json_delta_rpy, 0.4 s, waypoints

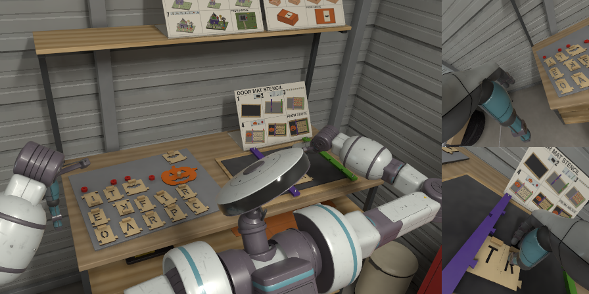R 656 -548 44, 0 1 -100, 100 -6 0, 23, tips 21 36 153, 29 79 154, 6 79 155. L 455 476 303, 0 1 -100, -97 -26 0, 119, tips 21 14 152, 30 -130 154, 6 -130 154. Base. Camera -449 439 1021, 75 -40 -53, -44 -90 6

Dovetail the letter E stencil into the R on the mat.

{"right": {"position": {"x": -0.1, "y": 0.0, "z": 2.6}, "grip": 0.18, "thumb": {"thumb_x": 0.5, "thumb_y": 1.2, "thumb_z": 0.2}, "index": {"index_x": 0.6, "index_y": -0.6, "index_z": 0.5}, "middle": {"middle_x": 0.0, "middle_y": -0.1, "middle_z": 0.2}}, "left": {"position": {"x": -0.1, "y": 0.0, "z": 0.0}}, "base": {"forward": 0.0, "left": 0.1, "turn_left": 0.0}}
